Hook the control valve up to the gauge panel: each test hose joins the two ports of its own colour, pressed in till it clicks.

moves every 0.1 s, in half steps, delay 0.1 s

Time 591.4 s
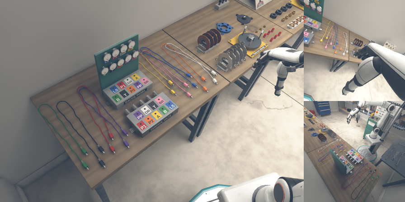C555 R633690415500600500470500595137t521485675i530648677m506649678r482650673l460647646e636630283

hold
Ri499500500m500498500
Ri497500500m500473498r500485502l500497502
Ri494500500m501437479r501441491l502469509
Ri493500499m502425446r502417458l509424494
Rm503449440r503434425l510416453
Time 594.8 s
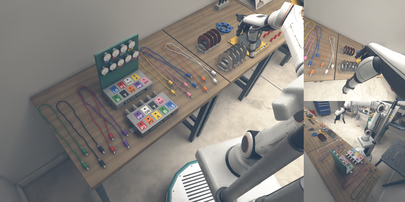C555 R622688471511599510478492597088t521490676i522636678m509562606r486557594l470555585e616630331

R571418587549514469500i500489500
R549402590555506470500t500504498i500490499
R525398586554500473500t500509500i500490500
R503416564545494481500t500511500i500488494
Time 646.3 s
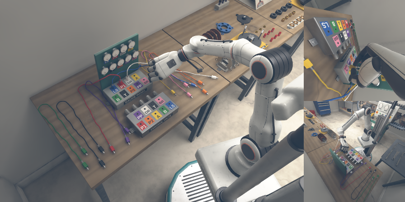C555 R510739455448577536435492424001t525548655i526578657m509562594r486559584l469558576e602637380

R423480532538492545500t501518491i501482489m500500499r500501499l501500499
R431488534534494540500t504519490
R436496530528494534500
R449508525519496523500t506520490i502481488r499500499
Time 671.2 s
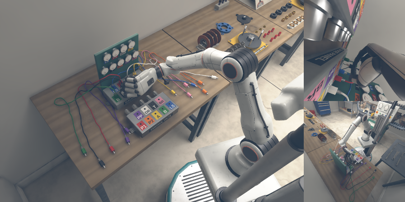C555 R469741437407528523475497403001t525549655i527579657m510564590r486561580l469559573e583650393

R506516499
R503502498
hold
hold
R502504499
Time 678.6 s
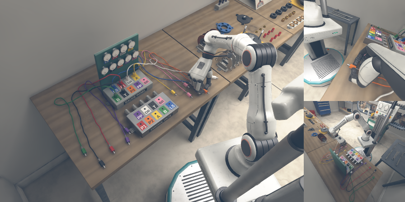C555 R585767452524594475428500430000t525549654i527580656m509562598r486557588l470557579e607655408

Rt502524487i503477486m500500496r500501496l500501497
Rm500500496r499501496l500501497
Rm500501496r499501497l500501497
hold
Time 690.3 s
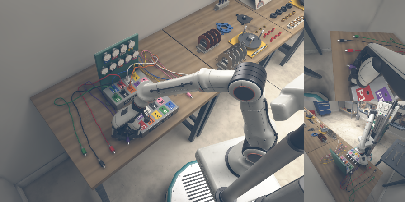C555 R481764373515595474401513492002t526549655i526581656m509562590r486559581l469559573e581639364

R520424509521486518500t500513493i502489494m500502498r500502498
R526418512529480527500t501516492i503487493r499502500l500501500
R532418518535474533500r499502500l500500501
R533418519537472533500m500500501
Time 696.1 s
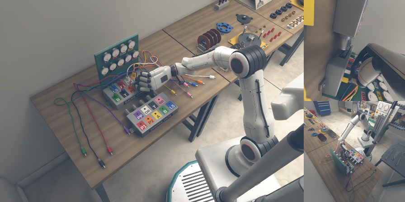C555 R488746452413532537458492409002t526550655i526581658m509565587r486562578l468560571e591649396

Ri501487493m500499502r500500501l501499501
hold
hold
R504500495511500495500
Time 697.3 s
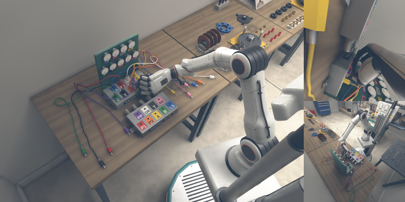C555 R489750452414533540459504409000t525558651i528573653m509564588r486562579l469560572e591648395

Rt500499504i499501503m500498517r500495515l501496513
Rt500501503
Rt501502502r500498510l501498509
Rt502507497i501492496m499500502r500501501l501500501
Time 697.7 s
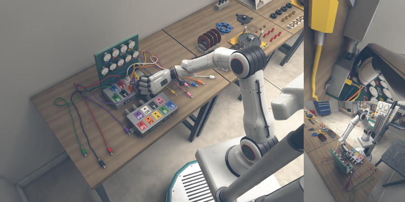C555 R489751452414533540459504409000t523557654i527575657m509561602r486557591l469556583e591649396

Rm500500495r500500496l501501496
Rt501502498i501495497m500500497r500500497l501500497
Rt501498499i500501498m500500498r500500498
Rt501490501i499510500m500500502r500500502l501500502
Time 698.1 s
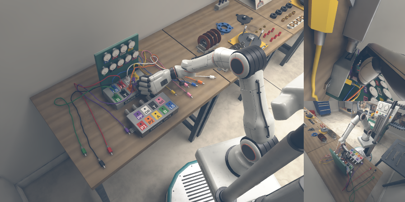C555 R489751452414533540459504409000t524558654i527574657m509562601r486557590l470556581e591649396

Rt500484501i498518500m499500503r500500503l500500503
Rt500485501i498517501m499500503r500500503
Rt500492500m500500503
hold
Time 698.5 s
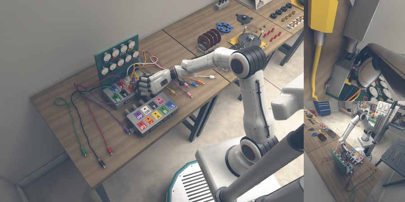C555 R489751452414533540459504409012t524543655i525591656m509562604r486557593l470556584e591649396

hold
hold
R505496497
R507494496i500499500
R516488492t500501500
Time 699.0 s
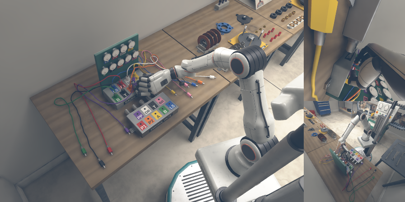C555 R489751452414533540459504409017t524540655i524594657m509562606r486557594l470556584e591649395

R526478489
R529466489i500499500
R524460490
R516466495
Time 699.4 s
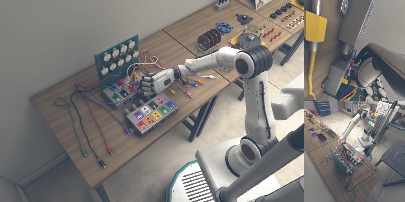C555 R494747450414532540459504409016t524541655i525593657m509562606r486557594l470556584e594645392

R511474498
R504486500
R502494499
hold
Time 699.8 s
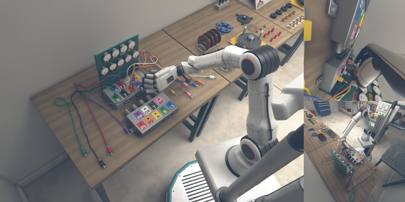C555 R496742449414533540459504409015t524541655i525593657m509562606r486557594l470556584e597642389

hold
R504492495
R506486491502498499500
R513480483503494493500
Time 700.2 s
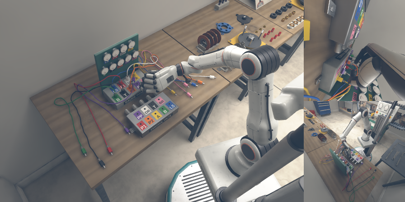C555 R496741449414533540459504409015t524541655i525593657m509562606r486557594l470556584e597642388

R515476474505490485500
R515480460510482475500
R516486450514476465500
R518492446516472457500
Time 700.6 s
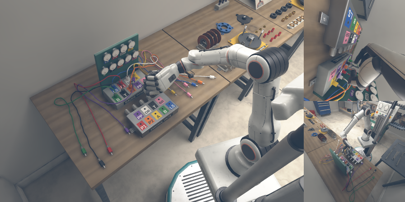C555 R499738443415540535468512406015t524541655i525593657m509562606r486557594l470556584e599638382

R517496444518468453500
R508500445517468452500
R496500448517468452500
R478500462517468452500
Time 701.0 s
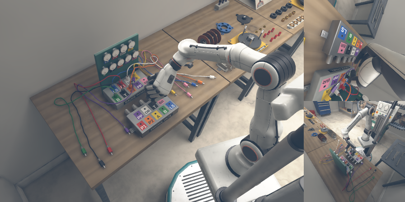C555 R502739429428565523500533406015t524541655i525593657m509562606r486557594l470556584e600635372

R464502476517468452500
R453504492517468452500
R448504507518468453500
R448504516517468456500
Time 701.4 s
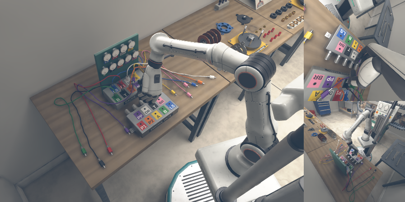C555 R495740425450585518536539415015t524541655i525593657m509562606r486557594l470556584e588639374

R449506520516470457500
R456510520515476464500
R467514516514482473500
R481512507508488483500
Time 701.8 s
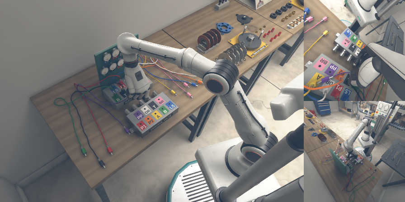C555 R487742429471594519561534428015t524541655i525593657m509562606r486557594l470556584e566654381

R491512501505494492500
hold
hold
R502498499
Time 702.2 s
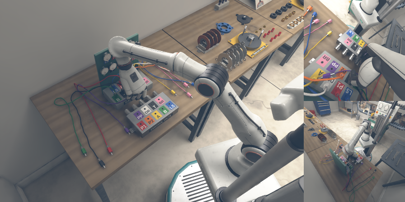C555 R484744431478595522568531433015t524541655i525593657m509562606r486557594l470556584e560661382

hold
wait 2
R500504500
R498512501
R495522503
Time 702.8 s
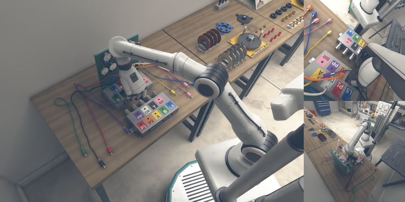C555 R484745431478595522568531433015t524541655i525593657m509562606r486557594l470556584e560661382

R493528504
R493530507
R494528506
R496522505
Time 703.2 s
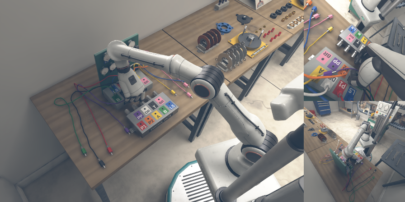C555 R482752433478595522568531433015t524541655i525593657m509562606r486557594l470556584e557665384

R497514502
hold
hold
hold
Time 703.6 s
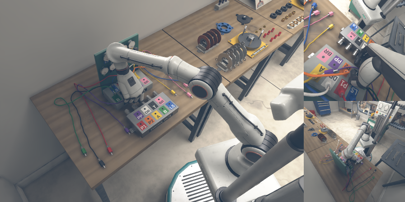C555 R481755433478595522568531433015t524541655i525593657m509562606r486557594l470556584e556667385

hold
Rt500504500i500495500
R503498498
Ri501494500
Rt500503500i501494500
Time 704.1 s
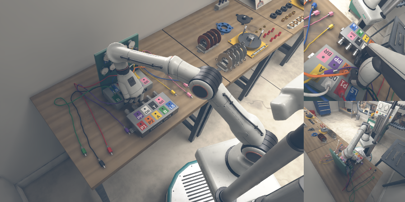C555 R481755433478595522568531433010t525544655i525589657m509562606r486557594l470556584e556667385

Ri501494500
Rt499503500i500494500
Rt500504500i500499499
Rt500504500i500500499
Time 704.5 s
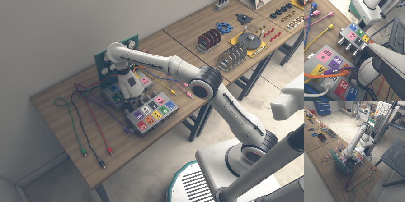C555 R481755433478595522568531433005t525546655i525584658m509562606r486557594l470556584e556666385

Rt500505500
Rt499505499
Rt499505499
hold
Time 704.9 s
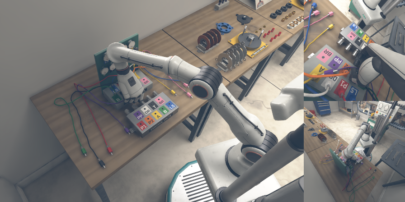C555 R481755433478595522568531433001t525551655i525585657m509562606r486557594l470556584e556666385

Rt500504500
hold
Rt499504500
Rt499504499
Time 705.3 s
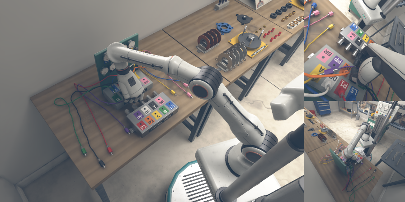C555 R481755433478595522567531433000t525554655i525585657m509562606r486557594l470556584e556666385

Rt499504499
Rt499504499
hold
Rt499503500
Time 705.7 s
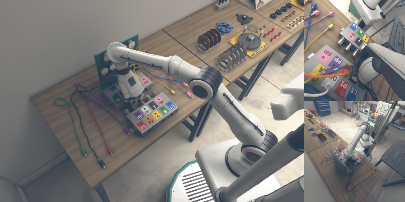C555 R481755433478595522567531433000t525557655i525585657m509562606r486557594l470556584e556666385

Rt499503500
Rt499504500
hold
Rt500503498i501495498m500500499
R502502496t500503497i501494497m500500497r500500498l500500498
Ri501494497m500500496r500501497l500500497
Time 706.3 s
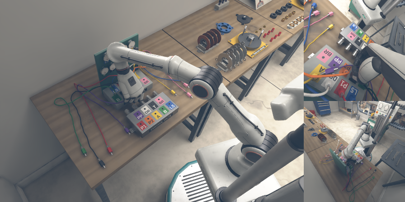C555 R481755433478595522567531433000t526560655i525584657m509562606r486557594l470556584e556666385

R503500498t499503499i501494498m500500496r500501496
R503498498t499503499i501494498m500500497l501501498
R502498496t499504498i501494497m500500498r500500498l501501498
Rt499505498i501493497m500500498r500500498
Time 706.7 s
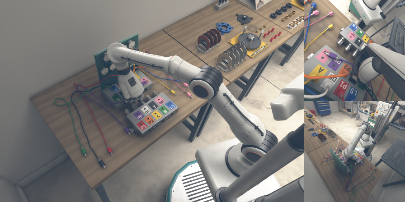C555 R481755433478595522568531433000t526561653i526582657m509562601r486558590l470556581e557666384

Rm500500498l500500498
Rt500506497i502493496m500500497r500501497l500501498
Ri502492496m500500496r500501496l500501497
Rt500507497i502491496m500500496l500501497
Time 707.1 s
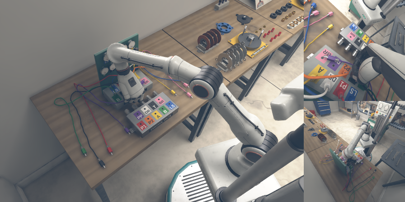C555 R481755432478595522568531433000t526562653i526582656m509562598r486558587l470557579e557666384

Ri501491495m500501496r499501497l500501497
Rt500508496i501490495m500501497r499501497
Rm500501497l500501498
Rt500509495i502489494r500502497
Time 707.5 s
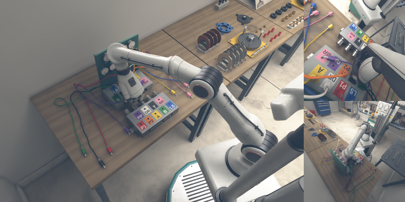C555 R481755432478595522568531433000t526562653i526581656m509563593r486559583l469558575e557666384

Rm500501498l500500498
R504496500
R504488500m500500499l501500499
R504476500m500500499
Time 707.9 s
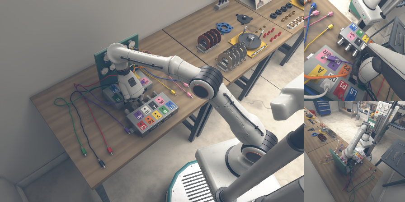C555 R481755432478595522568531433000t526562653i526581656m509564590r486561580l469559573e557666384

R503462498r500500499
R507450500
R512442504
R516438507t501510495i503488494
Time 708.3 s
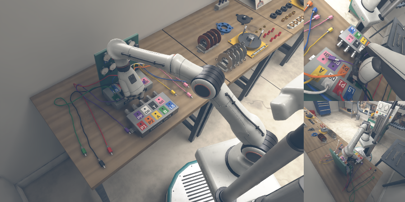C555 R482748432478595522568531433000t526562653i526581656m509564589r486561580l469559572e558664384

R518438505t501513493i503486492
R515436505t501514492i503484491
R512436500t501515492i502483491
R510448496i503483490m500500501r499500501l500500501
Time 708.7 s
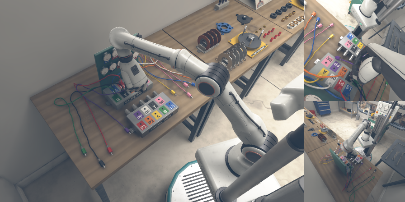C555 R485736434477595522568532433000t526563653i527581656m509564589r486561579l469559572e561660383

R507464496t502516491i504482490
R503480498i504482489m500499502r500500501l501500501
Rt502517490i504481489
hold
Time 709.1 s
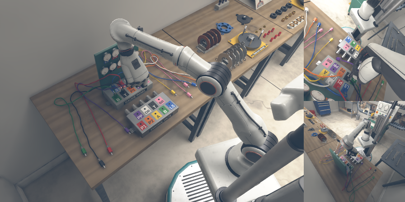C555 R486726434477595522568531433000t525563653i526580656m509564590r485561581l469559573e562659383

R503498498t502518489i504480488
Rt503519489
Ri505479487
Rt502520488m500501499
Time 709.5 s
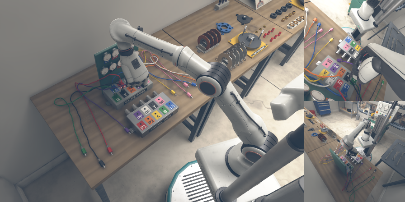C555 R486726434478595522568531433000t526564653i527580657m509563591r486561581l469559573e561660383

Ri504478486
Rt503521487i505477486r500500499
Ri505477485
Rt504522486i505476485m500500499l500500499
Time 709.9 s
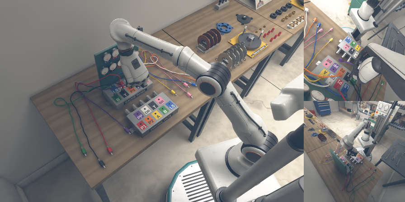C555 R486726433478595522568531433000t525563653i526580657m509564590r486561581l469559573e561660383

Rt504523485i505475484
Rr499501499
hold
hold
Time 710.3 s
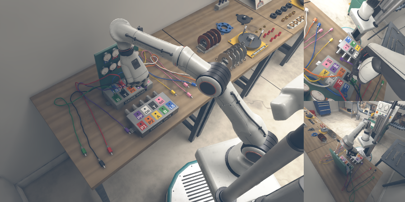C555 R486726434478595522568531433000t525563654i526580657m509564589r486561580l469559572e561660383

hold
hold
hold
hold
